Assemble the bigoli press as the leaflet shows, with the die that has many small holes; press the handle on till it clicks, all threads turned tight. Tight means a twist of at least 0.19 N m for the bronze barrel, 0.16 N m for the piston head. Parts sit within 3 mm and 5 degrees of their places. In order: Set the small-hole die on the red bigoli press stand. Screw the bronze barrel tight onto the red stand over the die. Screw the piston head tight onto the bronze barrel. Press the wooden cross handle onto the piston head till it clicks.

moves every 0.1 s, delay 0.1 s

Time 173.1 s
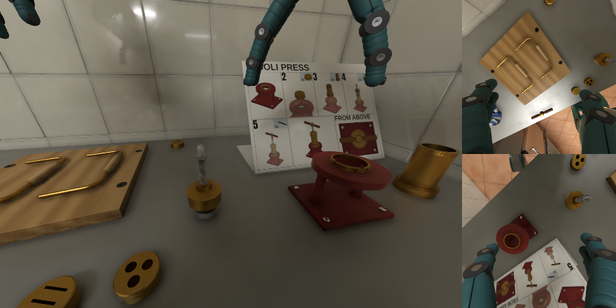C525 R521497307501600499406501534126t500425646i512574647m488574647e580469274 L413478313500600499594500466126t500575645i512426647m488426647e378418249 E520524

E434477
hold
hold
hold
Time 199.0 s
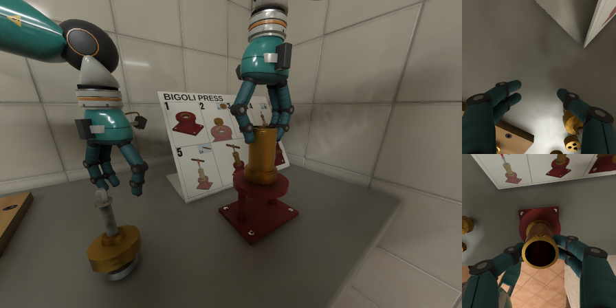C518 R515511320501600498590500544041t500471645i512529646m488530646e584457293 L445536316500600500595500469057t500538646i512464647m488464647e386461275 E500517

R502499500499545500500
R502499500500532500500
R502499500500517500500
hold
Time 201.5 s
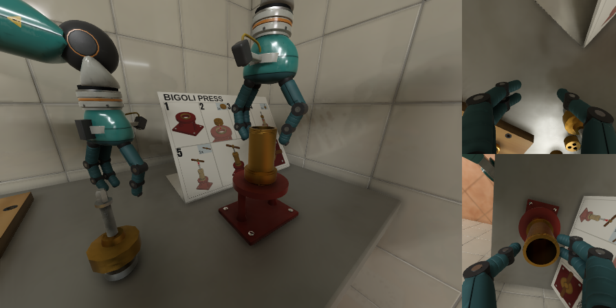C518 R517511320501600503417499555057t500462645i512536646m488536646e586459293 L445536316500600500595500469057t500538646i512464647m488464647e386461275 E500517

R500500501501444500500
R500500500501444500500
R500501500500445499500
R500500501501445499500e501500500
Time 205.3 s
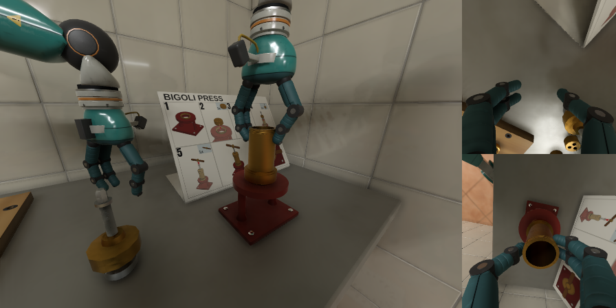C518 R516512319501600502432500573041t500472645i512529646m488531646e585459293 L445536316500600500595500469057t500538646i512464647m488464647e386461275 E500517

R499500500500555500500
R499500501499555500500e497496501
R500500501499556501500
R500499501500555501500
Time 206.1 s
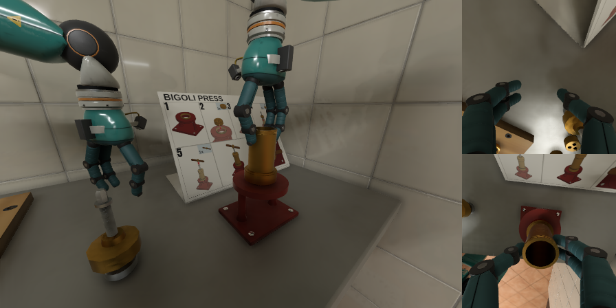C518 R515512320502600499578500562041t500471645i512529646m488531646e583458293 L445536316500600500595500469057t500538646i512464647m488464647e386461275 E500517

R501499501500550501500
R501499500500538500500
R500499500500524500500
R500499500500511501500
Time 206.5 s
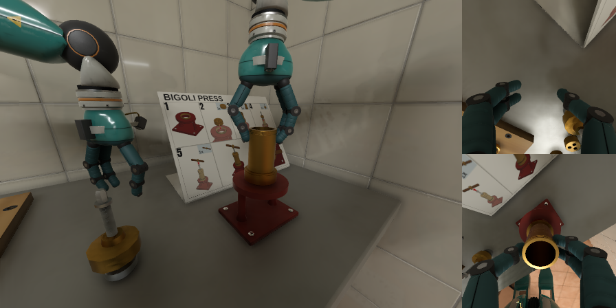C518 R515512320500600498600500497041t500471645i512529646m488531646e584456293 L445536316500600500595500469057t500538646i512464647m488464647e386461275 E500517

R500499500500503501500
hold
hold
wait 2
R500499499
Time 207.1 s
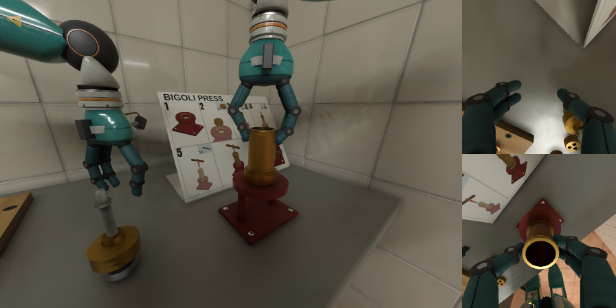C518 R515512320500600498599500487041t500471645i512529646m488531646e584456293 L445536316500600500595500469057t500538646i512464647m488464647e386461275 E500517

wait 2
Rt500516495i500486497m500487497
Rt500499500i500499500m500499500
Rt500499500i500501500m500501500
R500499499500498500500t500498500i500503500m500503500
R500499499500488500500t500498500i500504500m500504500
R500499499500477500500t500494500i500505500m500505500
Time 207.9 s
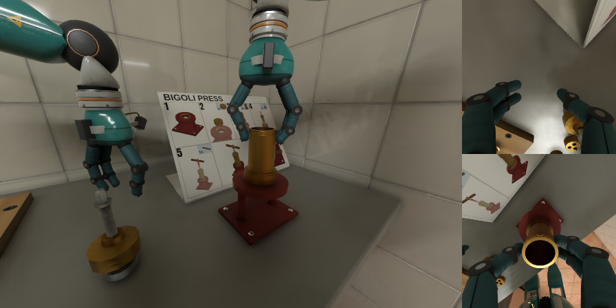C518 R515511320500600498600500490047t500468645i512532647m488533646e584456293 L445536316500600500595500469057t500538646i512464647m488464647e386461275 E500517

R500500499500464500500m500503500e500500500
R501501499500452500500
R501500499501446500500
R501500499501446500500
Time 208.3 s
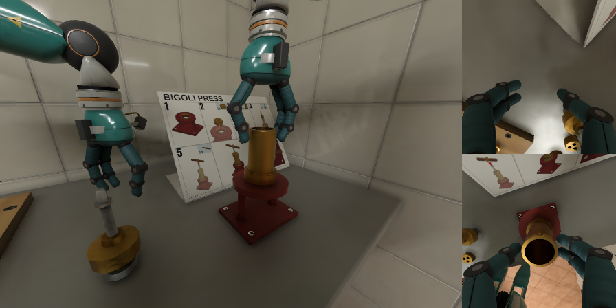C518 R515511320501600498592500538056t500463645i512536647m488536646e584457293 L445536316500600500595500469057t500538646i512464647m488464647e386461275 E500517

R501500499500445500500e500500500
R501501499500446500500
R501500500501445500500
R501500500501445500500
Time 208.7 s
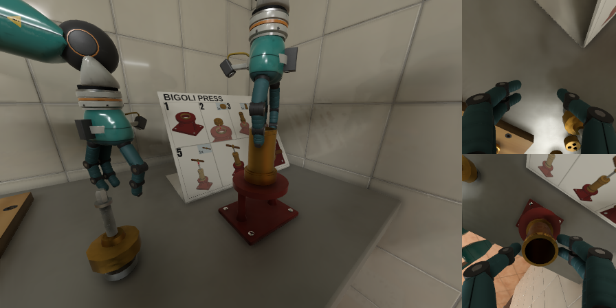C518 R516511319502600500526500596056t500463645i512536647m488536646e584458293 L445536316500600500595500469057t500538646i512464647m488464647e386461275 E500517

R501500500500446500500
R501500500500446499500e502500499
R501500500501445500500
R501499501501445500500
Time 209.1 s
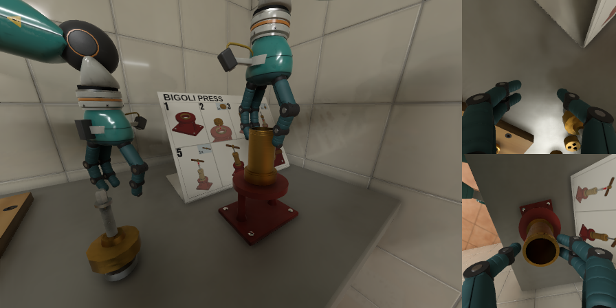C518 R516512319502600502448500586056t500463645i512536647m488536646e585459293 L445536316500600500595500469057t500538646i512464647m488464647e386461275 E500517

R501501501500445500500
R500500501500445500500e501501500
R500500500501446500500
R500499500501446500500
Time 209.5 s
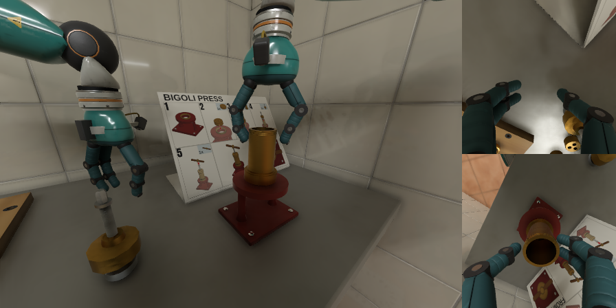C518 R516512320500600502405499531056t500463645i512536647m488536646e586460293 L445536316500600500595500469057t500538646i512464647m488464647e386461275 E500517

R500500501501445500500
R500500501501445499500e501500500
R500500501501446499500
R500500501500448500500
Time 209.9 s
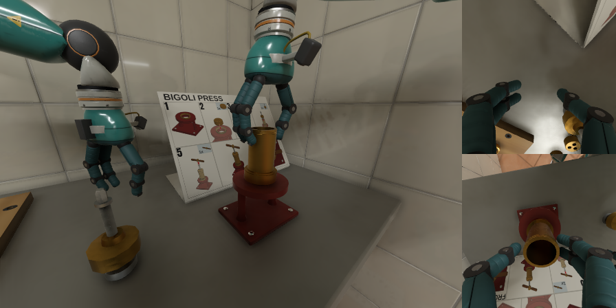C518 R517511320498600502417500444056t500463645i512536647m488536646e587461293 L445536316500600500595500469057t500538646i512464647m488464647e386461275 E500517

R499500501500456500500
R499500500500469500500
R500500500500483500500
hold
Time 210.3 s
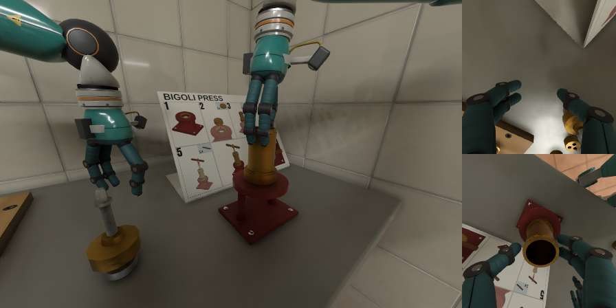C518 R516511320497600501461499408056t500463645i512536647m488536646e587462293 L445535316500600500595500469057t500538646i512464647m488464647e386461275 E500517

hold
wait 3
R500501500
hold
hold
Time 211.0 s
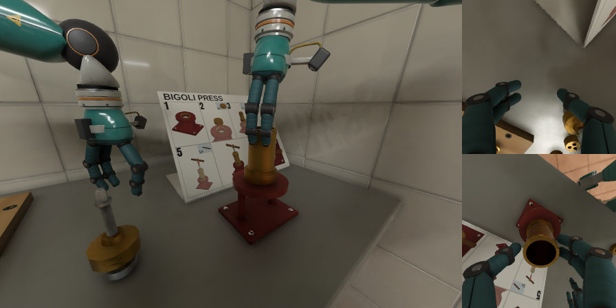C518 R516511320497600501463500407056t500463645i512536647m488536646e587462293 L445535316500600500595500469057t500538646i512464647m488464647e386461275 E500517

hold
Rt500505500i500495500m500495500
hold
Rt500505500i500495500m500495500
Rt500505500i500495500m500500501
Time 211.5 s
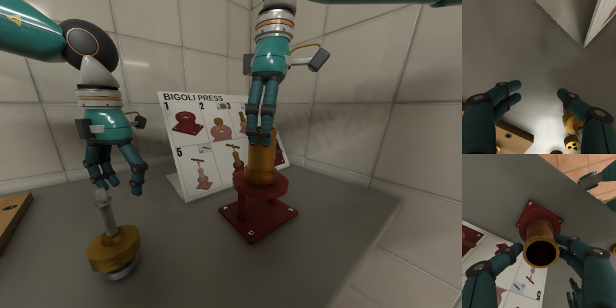C518 R516511320497600501463499407049t500467645i512532647m488533647e587462293 L445535316500600500595500469057t500538646i512464647m488464647e386461275 E500517

Rt500505500i500499500m500501500
Rt500505500i500501500
Rt500505499i500494499m500494499
Rt500517495i500484496m500484497
Rt500528489i500474492m500475493
Rt500530487i500473491m500475492
R500500500500506500500t500531487i500473492m500474493
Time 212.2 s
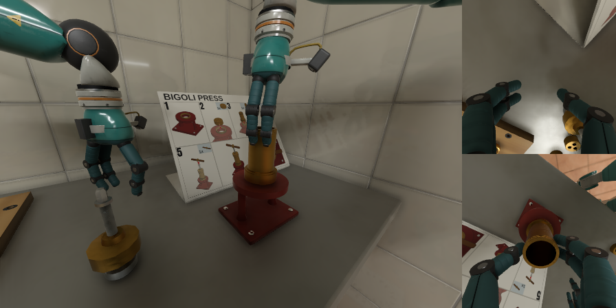C518 R516511320497600501463499407042t500471645i512530646m488531646e587462293 L445535316500600500595500469057t500538646i512464647m488464647e386461275 E500517

R500499500500517500500e501495499
R501499499500530500500
R501500499500543500500m500474492
R500500499500552500500
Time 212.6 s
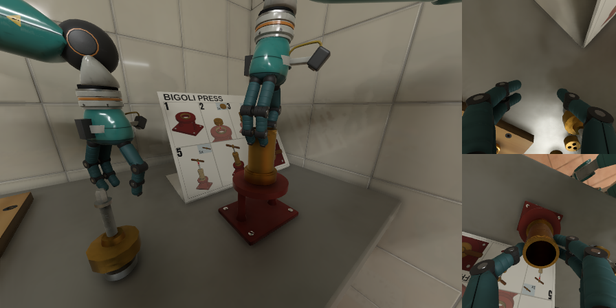C518 R516512320497600501441500419041t500472645i512530646m488531647e587461293 L445536316500600500595500469057t500538646i512464647m488464647e386461275 E500517

R500500499499555500500
R500500499499555500500e498495500
R500500499499555500500
R499500499500554500500
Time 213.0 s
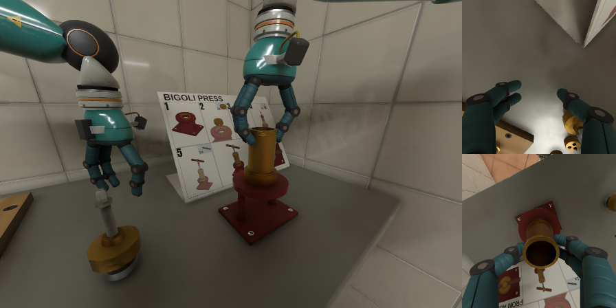C518 R516512320499600502403499475041t500472645i512530646m488531647e587461293 L445536316500600500595500469057t500538646i512464647m488464647e386461275 E500517

R499500499500555500500
R499500499499555500500
R499500499499555500500e497495501
R499500500499554500500
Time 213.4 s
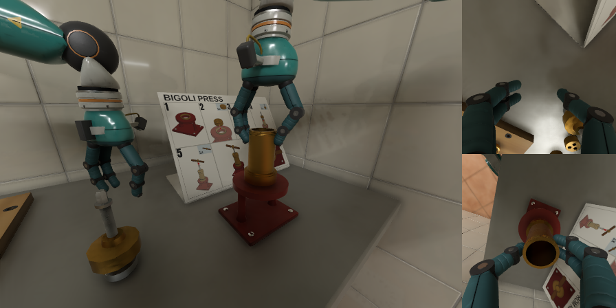C518 R516512319501600502421499561041t500472645i512530646m488531646e585461293 L445536316500600500595500469057t500538646i512464647m488464647e386461275 E500517

R499500500500555500500
R499500500500555500500
R499500500499554500500
R499500500499554501500e498496500
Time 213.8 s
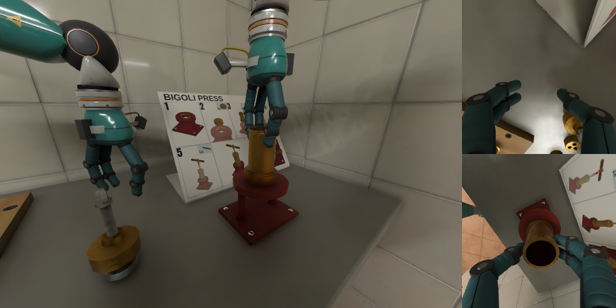C518 R515512319502600501489499599041t500472645i512530646m488531646e584459293 L445536316500600500595500469057t500538646i512464647m488464647e386461275 E500517

R499500501499555500500
R499500501499555500500
R500500501500554500500
R500500501500555501500
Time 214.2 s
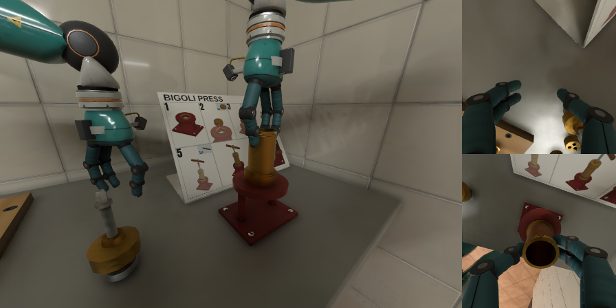C518 R515512320502600499565500576041t500472645i512530646m488531646e583458293 L445536316500600500595500469057t500538646i512464647m488464647e386461275 E500517

R500500501499555501500e502496499
R500500501499548501500
R500499501500537500500
R500499500500524500500
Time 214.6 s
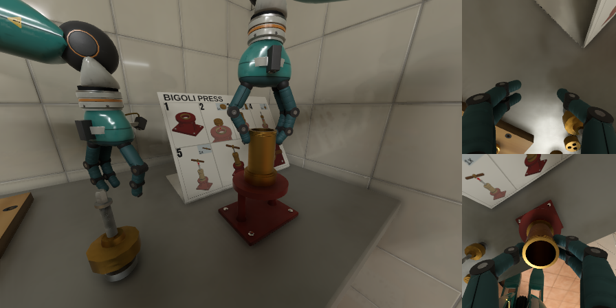C518 R515512320500600498600500509041t500472645i512530646m488531646e584457293 L445536316500600500595500469057t500538646i512464647m488464647e386461275 E500517

R500500500500511501500
hold
hold
Rt500524491i500480494m500481495
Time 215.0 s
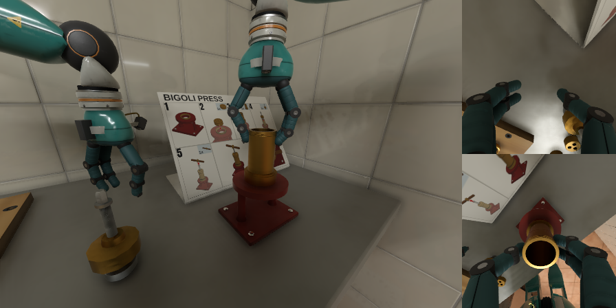C518 R515512320500600498599500487041t500472645i512530646m488531646e584457293 L445536316500600500595500469057t500538646i512464647m488464647e386461275 E500517

Rt500508498i500493499m500493499
Rt500499500i500501500m500501500
R500499500500497501500t500498500i500502500m500502500
R500500499500488500500t500497500i500503500m500503500
R500500499500476500500t500497500i500503500m500504500
R500500499500461500500t500493500i500505500m500505500
